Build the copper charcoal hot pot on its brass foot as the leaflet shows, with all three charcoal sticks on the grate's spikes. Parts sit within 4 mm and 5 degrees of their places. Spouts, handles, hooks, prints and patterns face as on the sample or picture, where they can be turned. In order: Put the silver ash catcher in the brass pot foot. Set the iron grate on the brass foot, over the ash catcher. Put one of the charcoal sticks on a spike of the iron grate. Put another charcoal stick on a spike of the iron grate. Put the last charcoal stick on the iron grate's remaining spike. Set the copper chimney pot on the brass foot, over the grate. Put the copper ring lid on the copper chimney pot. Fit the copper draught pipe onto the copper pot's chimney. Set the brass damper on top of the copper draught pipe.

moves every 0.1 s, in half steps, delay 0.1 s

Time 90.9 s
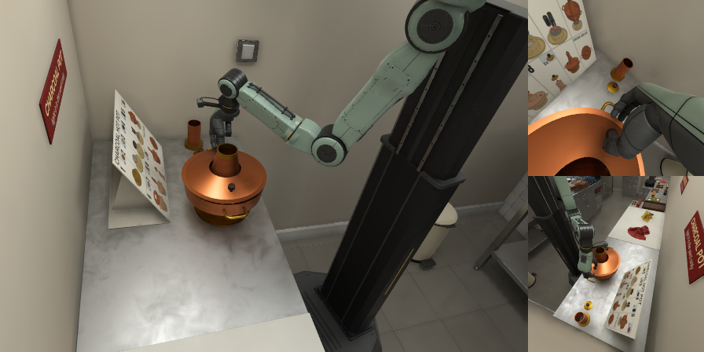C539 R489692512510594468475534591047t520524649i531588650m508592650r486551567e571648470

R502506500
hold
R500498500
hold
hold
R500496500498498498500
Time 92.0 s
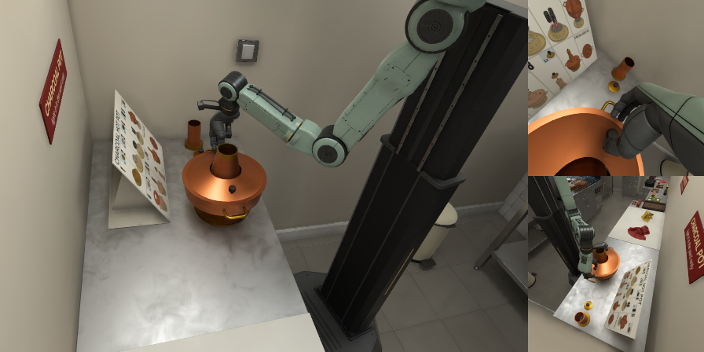C539 R489694512510594468473534590047t520524649i531588650m508592650r486551567e572648469

hold
R500500500500500498500t500515497i499493498m499491497
R500498500t500505499i500498499m500497499
Rt501500500i500501500m500501500
Rt501499500
Rt500499500i500501500m500501500
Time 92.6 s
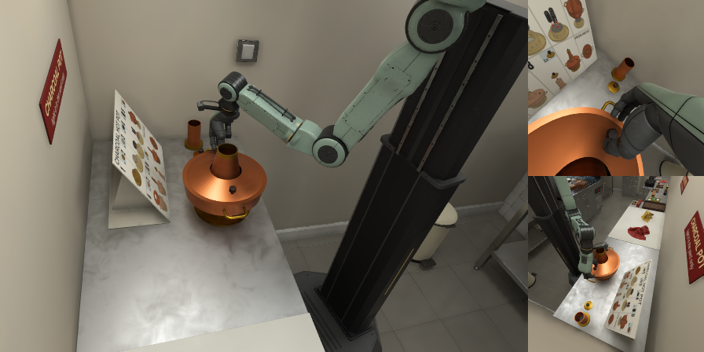C539 R489694512511594469473533590048t520523649i531589649m508592650r486551567e572648469

Rt500499500i500501500m500501500
Rt500497500i500503500m500503500
Rt500493500i500507501m500506500r500499504
Rm500504500r500497507
Ri500504500r500498509
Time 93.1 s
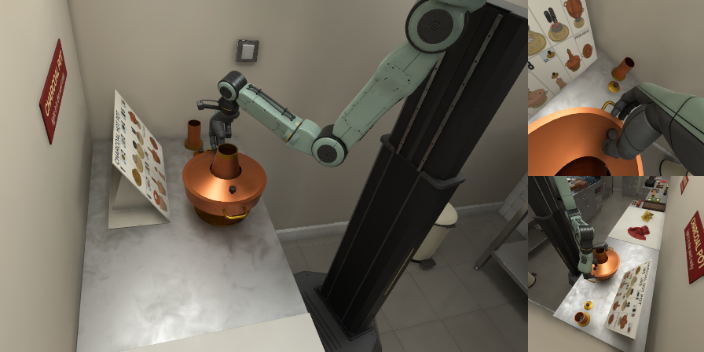C539 R489693512511594468473534590055t520519649i531592650m508596650r487551568e571648469

R500498500m500499500r500499507
R500484500502498502500r500500505
R498468504504494502500t499500500r500500503
R491462518508488504500r500500502
R481464537512482506500
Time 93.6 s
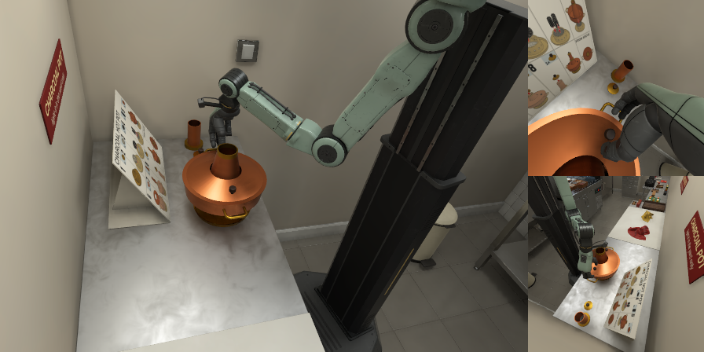C539 R489690513511595470471532590062t520515649i531596650m508597650r487549578e571648469

R468478561518474507500
R459492580522468511500
R457506584525462515500
R459514584527460519500
R463518584525460523500
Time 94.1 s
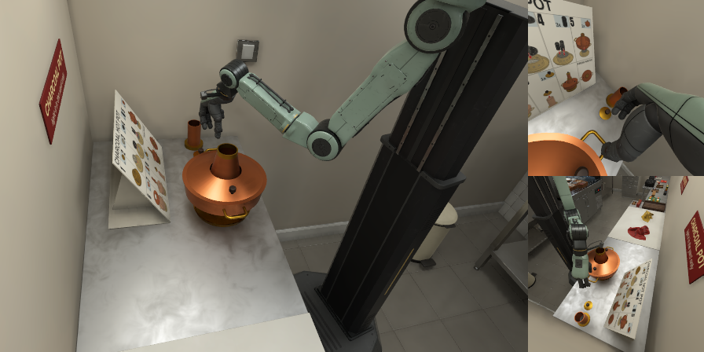C539 R479685531508599490445513582062t519515649i531596650m508597650r487549579e568646474

R465518581523458525500
R465516579521460525500
R465514579519464525500
R467516573515470523500
R471520567511474522500
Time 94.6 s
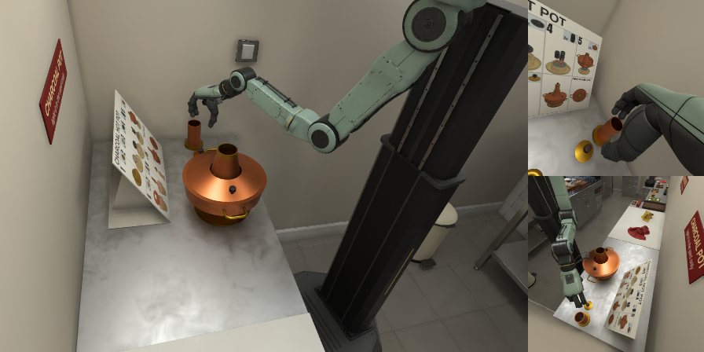C539 R468690555487599509418484555062t519515649i531596650m508597650r487549579e569644482

R475522563509476520500
R478530555507482516500
R482540543504486512500
R489540526504492508500
R498534510
